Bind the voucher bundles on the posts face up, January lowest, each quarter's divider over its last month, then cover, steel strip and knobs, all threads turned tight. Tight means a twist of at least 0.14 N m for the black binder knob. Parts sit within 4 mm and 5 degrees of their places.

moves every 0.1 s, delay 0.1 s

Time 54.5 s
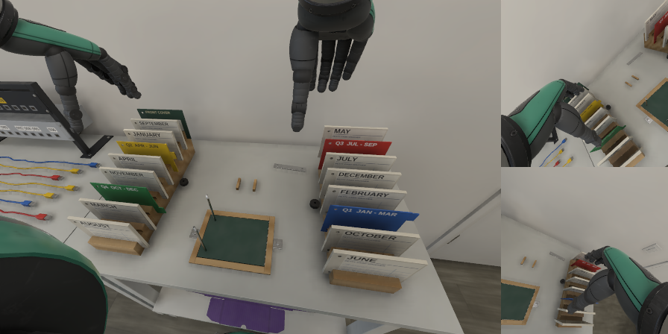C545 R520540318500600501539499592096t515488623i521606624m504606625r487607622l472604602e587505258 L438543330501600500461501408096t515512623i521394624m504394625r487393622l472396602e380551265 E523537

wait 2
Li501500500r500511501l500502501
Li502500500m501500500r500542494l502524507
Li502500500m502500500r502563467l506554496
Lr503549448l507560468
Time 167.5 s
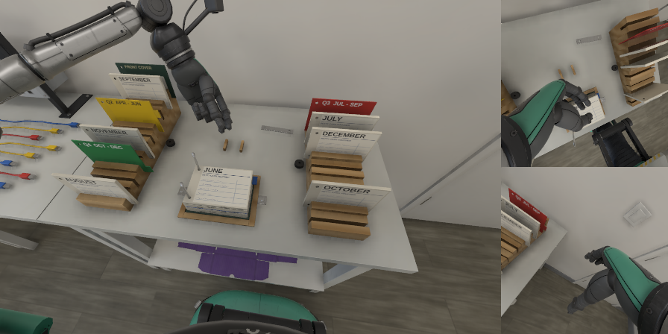C554 R615556299500600501514499599096t515488623i521606624m504606625r487607622l472604602e626538197 L483576333539553424484423438012t516466624i524439625m506439625r490460565l479461559e403542292 E508545

L463487518519498499500t500502500i500499500
L463488519519498499500m500499501
L463489519518497499500t500502501
L463489519518497498500
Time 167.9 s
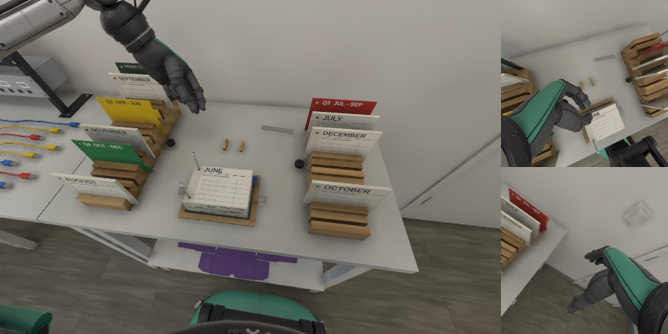C554 R615556299500600501514499599096t515488623i521606624m504606625r487607622l472604602e627538197 L468571341542570443485443419014t515467624i524438625m507439625r490460566l479461560e393538283 E508545

L463489519519497498500
L463490519519497499500
L464491518518497499500
L465494516518497498500
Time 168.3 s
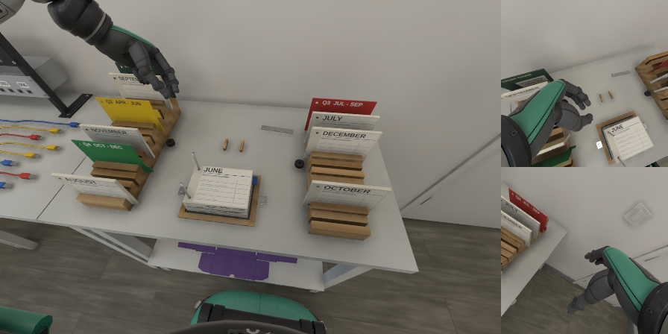C554 R615556299500600501514499599096t515488623i521606624m504606625r487607622l472604602e627538197 L453567350546582466488467406015t515468625i524438625m506438626r490460566l479461560e385538273 E508545

L466501512519497498500
L468507508519497499500
L471514505519497499500
L474517503517497498500
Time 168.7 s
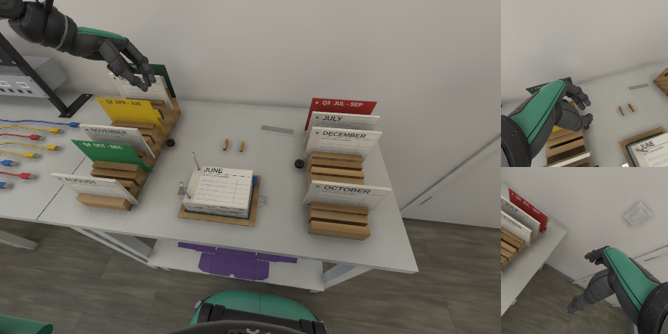C554 R615556299500600501514499599096t515488623i521606624m504606625r487607622l472604602e627538197 L439567357548587491492494401015t515468625i524438625m506438626r490460566l479461560e379537260 E508545

L478518501515497498500
L485513500511498499500
L493506500
hold
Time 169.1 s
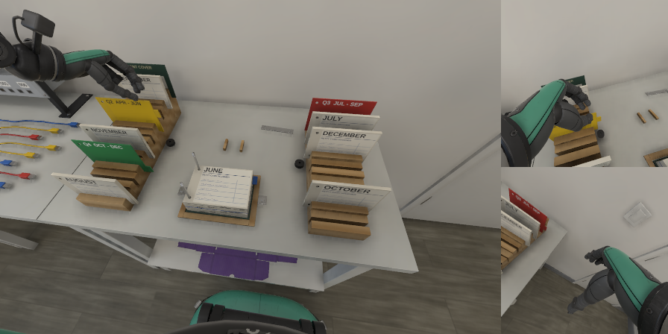C554 R615556299500600501514499599096t515488623i521606624m504606625r487607622l472604602e627538197 L429573358549586511496515401015t515468625i524438625m506438626r490460566l479461560e376535250 E508545

hold
hold
hold
L500507500
L501515500500500499500
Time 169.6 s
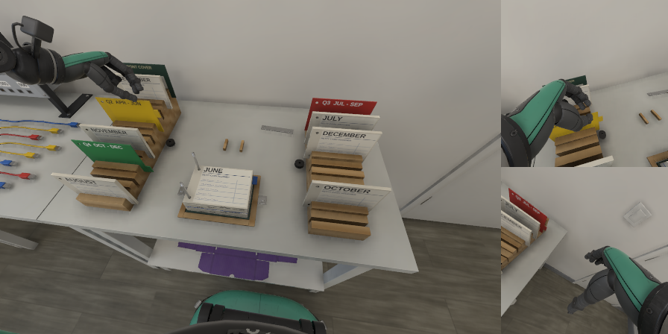C554 R615556299500600501514499599096t515488623i521606624m504606625r487607622l472604602e627538197 L429574359549586512496516401015t515468625i524438625m506438626r490460566l479461560e375535249 E508545

L501519500
L500517500
L500510500
hold
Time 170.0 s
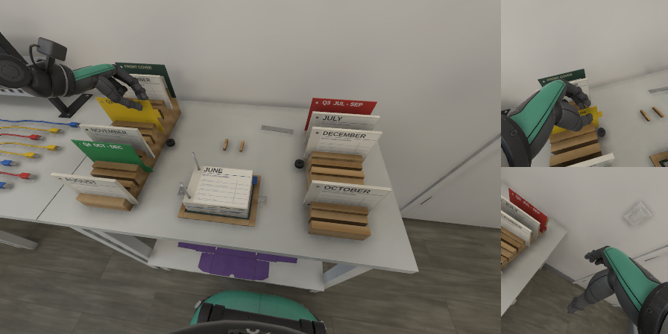C554 R615556299500600501514499599096t515488623i521606624m504606625r487607622l472604602e627538197 L429581359550586512496516401015t515468625i524438625m506438626r490460566l479461560e376536250 E508545

hold
Lt500496500i500502501m500504500
Lt500494500i500504501m500506500
Lt500494500i500505500m500506500
Lt500494499i500507499m500506499
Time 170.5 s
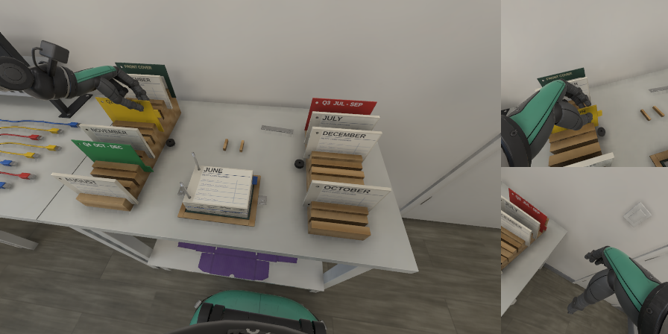C554 R615556299500600501514499599096t515488623i521606624m504606625r487607622l472604602e627538197 L429581359550586512496516401009t515465625i524440626m506442626r490460566l479461560e375536250 E508545

L500500500t500495500i500507500m500506500
Lt500498500i500506500m500501500
Lt500496499i499501499m500502499r500500499l500500499
Lt501490496i499502498m499504497r500500497l500500498
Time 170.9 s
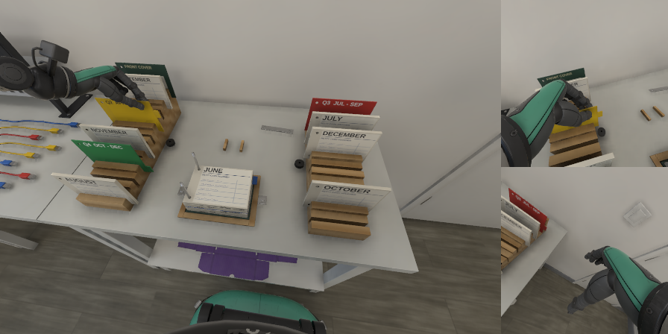C554 R615556299500600501514499599096t515488623i521606624m504606625r487607622l472604602e627538197 L429581359550586512496516401000t515461625i524447626m507446626r490460566l479461560e375536250 E508545

Lt501485494i498504497m499507496l501500497
Li499506497r500500497
Li499507497m500509496r500500497l501499497
Lr500500497
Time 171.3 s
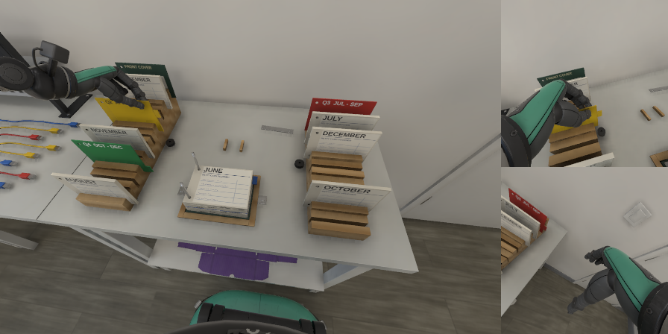C554 R615556299500600501514499599096t515488623i521606624m504606625r487607622l472604602e627538197 L429581359550586512496516401000t515459624i524446625m506446626r490460563l479461557e376536250 E508545

Lr500500497l500500498
Lr500499497l500500498
hold
L500500500r500499497l500499498
L500498500
L500487500
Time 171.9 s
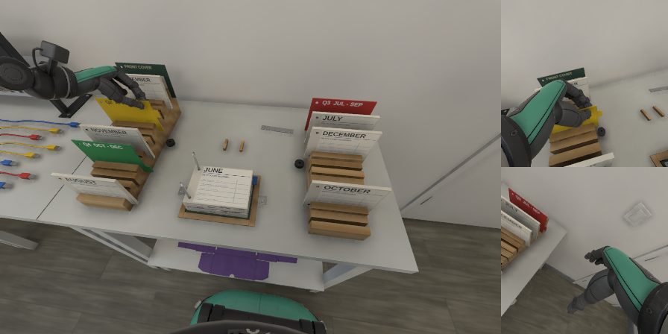C554 R615556299500600501514499599096t515488623i521606624m504606625r487607622l472604602e627538197 L429581359550586512496516401000t515459624i524446625m507447626r490459558l478460553e376536250 E508545

L499473500i498506498r500499499l500499499
L499461500497500501500
L500455500494500501500
L503452500490501501500r499499499
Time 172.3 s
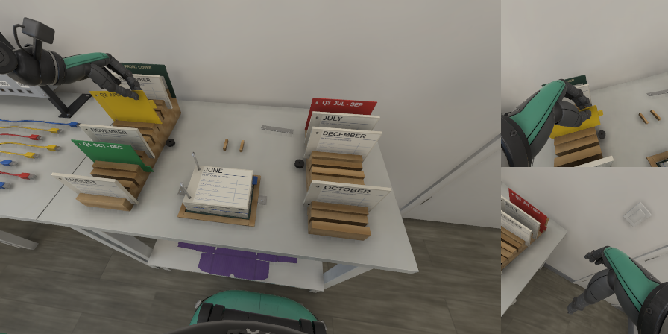C554 R615556299500600501514499599096t515488623i521606624m504606625r487607622l472604602e627538197 L429572359550586511496515401000t515459624i524447625m507447626r490458556l478459551e376535250 E508545

L506454499487501502500
L513466495484501502500e509498529
L520483491482501502500
L526498487481501502500
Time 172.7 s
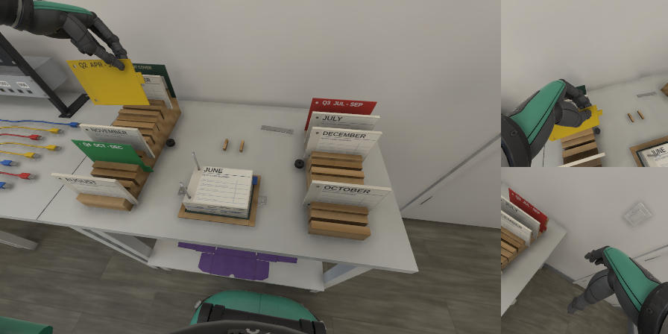C554 R615556299500600501514499599096t515488623i521606624m504606625r487607622l472604602e627538197 L432554357548587495495497400000t515459624i524446625m507447626r489457556l478458551e378535259 E508545

L529508486481501503500
L530511485481501503500
L530512485481501502500
L531512485481501502500
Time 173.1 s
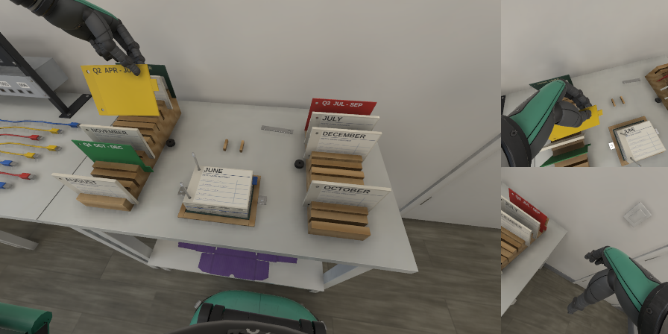C554 R615556299500600501514499599096t515488623i521606624m504606625r487607622l472604602e627538197 L443556351546584471494470405000t515459624i524446625m507447626r489457556l478458551e383535269 E508545

L531512485481502502500
L530513485481502502500
L530514486481501502500
L530514485481501502500e518501520
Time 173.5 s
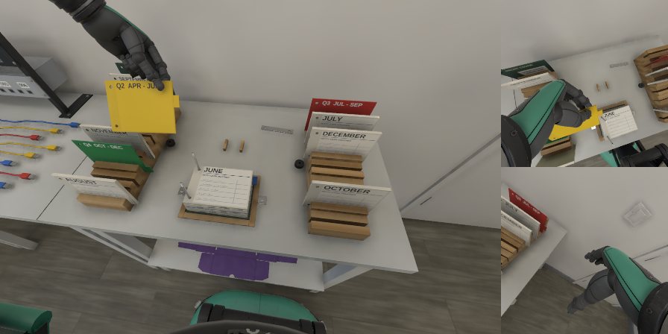C554 R615556299500600501514499599096t515488623i521606624m504606625r487607622l472604602e627538197 L456561343543574448493445417000t515459624i524446625m507447626r489457556l478458551e390537279 E508545

L529514485481501502500
L529514485482501503500
L529515486482501503500
L529516486481501502500
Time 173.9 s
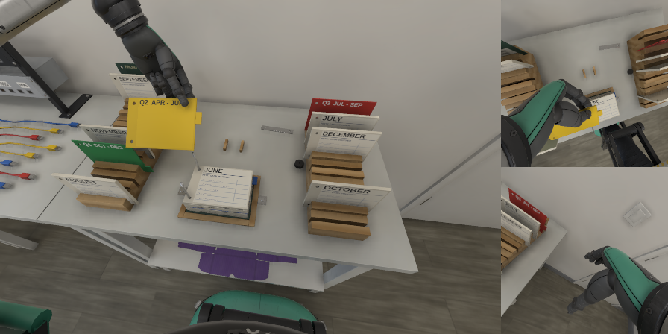C554 R615556299500600501514499599096t515488623i521606624m504606625r487607622l472604602e627538197 L468566337540558429494424435000t515459624i524446625m507447626r489457556l478458551e398538288 E508545

L528517485481501502500t502486495i499505498m498509495
L528517485482501502500
L528518485482501502500
L527518485481501502500
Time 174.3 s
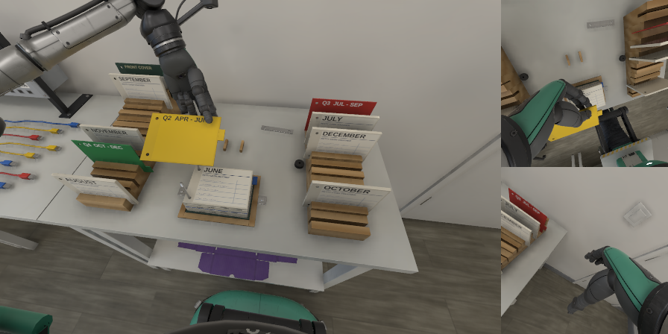C554 R615556299500600501514499599096t515488623i521606624m504606625r487607622l472604602e627538197 L480573330537538415496409458000t515459624i524446625m506447625r489457556l478458551e408542295 E508545

L527518485481501502500
L524516487484501502500
L520513489487501501500e519508507
L512507493492500501500
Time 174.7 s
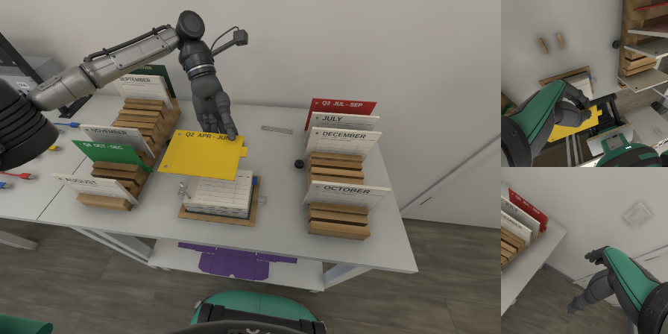C554 R615556299500600501514499599096t515488623i521606624m504606625r487607622l472604602e627538196 L491579324535515408498401483000t515459624i524446625m506447625r489457556l478458551e418548299 E508545

hold
hold
hold
hold
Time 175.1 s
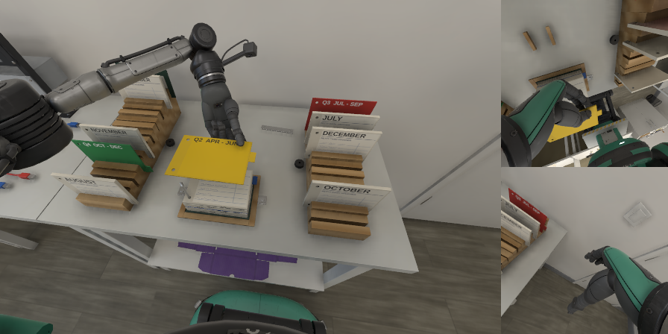C554 R615556299500600501514499599096t515488623i521606624m504606625r487607622l472604602e627538197 L495581322535509407499400490000t515459624i524446625m506447625r489457556l478458551e421549300 E508545

hold
L500505500500499497500
L499510500501498495500t501486495m500508496
L499513500501498495500
L500512501500498495500
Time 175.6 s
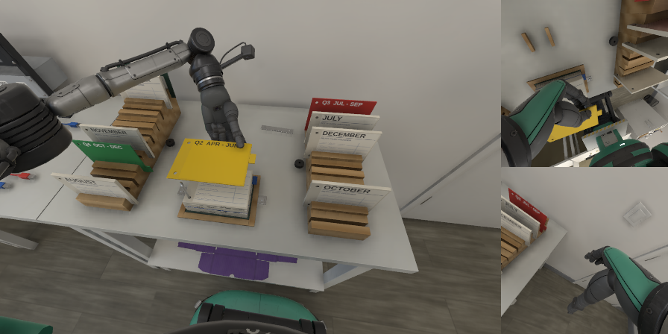C554 R615556299500600501514499599096t515488623i521606624m504606625r487607622l472604602e626538197 L494583322536508407495401490000t515459624i524446625m506447625r489457556l478458551e420550300 E508545

L500511501
L500508500
L500508499
L500508500500499500500
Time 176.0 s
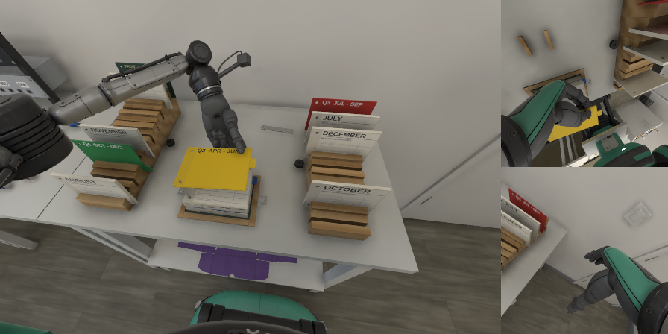C554 R615556299500600501514499599096t515488623i521606624m504606625r487607622l472604602e627538196 L495587322538506408491401489000t515459624i524446625m506447625r489457556l478458551e419553299 E508545

L500508500
L500507500500498500500
L500508500
L500508500
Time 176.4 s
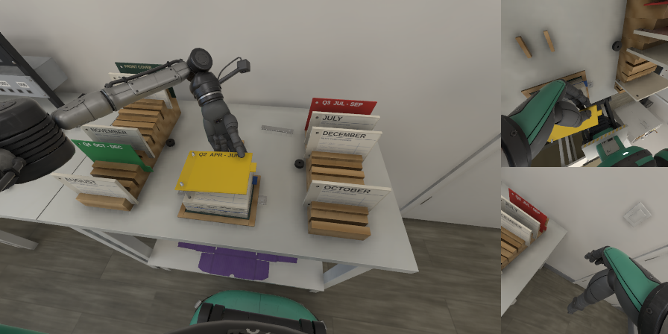C554 R615556299500600501514499599096t515488623i521606624m504606625r487607622l472604602e627538197 L495591322540506408491401489000t515459624i524446625m506447625r489457556l478458551e419555298 E508545

L500505499501501500500
L501502500501503500500
hold
L500501500
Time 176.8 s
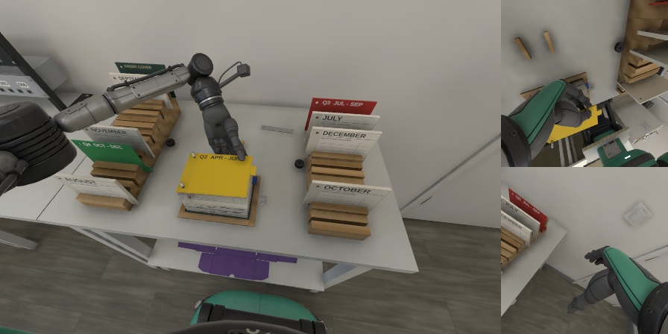C554 R615556299500600501514499599096t515488623i521606624m504606625r487607622l472604602e627538197 L495593322539507408491401489000t516459624i524446625m506447625r489457556l478458551e420555298 E508545

L499500500500501500500
hold
hold
L500500499
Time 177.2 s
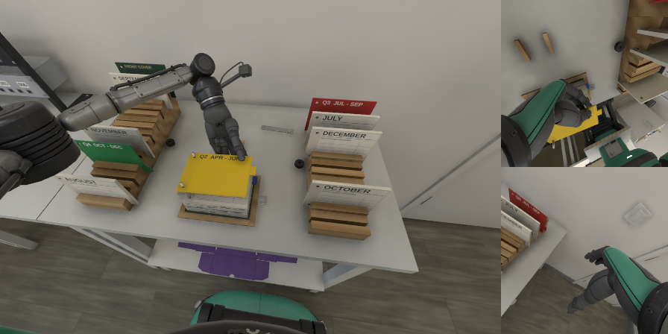C554 R615556299500600501514499599096t515488623i521606624m504606625r487607622l472604602e627538197 L495593322537507407491401489000t516459624i524446625m506447625r489457556l478458551e421555299 E508545

hold
L500500500499500499500
L500503500499500495500
L500506500499500492500
L500508500499500490500
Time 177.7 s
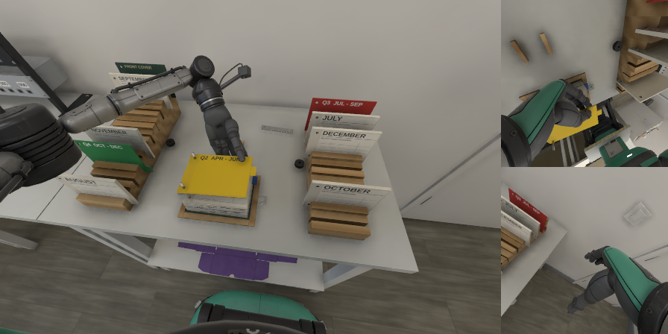C554 R615556299500600501514499599096t515488623i521606624m504606625r487607622l472604602e627538197 L495594322537505407486401490000t516459624i524446625m506447625r489457556l478458551e421556298 E508545

L500508499498500489500t500486495
L500506499498500487500
L499503500498499487500
L499500500499499492500
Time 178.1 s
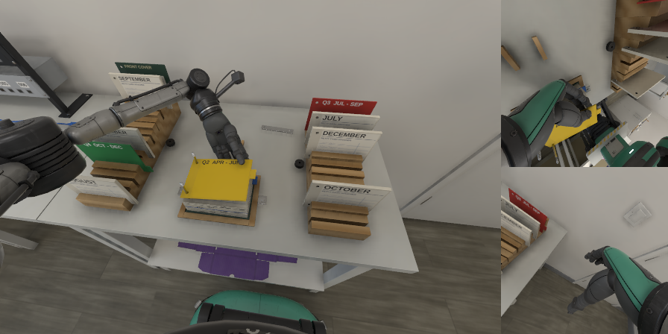C554 R615556299500600501514499599096t515488623i521606624m504606625r487607622l472604602e627538197 L495597322537496407470405492000t516460624i524446625m506448625r489457556l478458551e421561297 E508545

hold
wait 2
Lt500493497i499503499m500503498
L500500501t501500500i500501500m500501500
Lt500501500i500499500m500499500
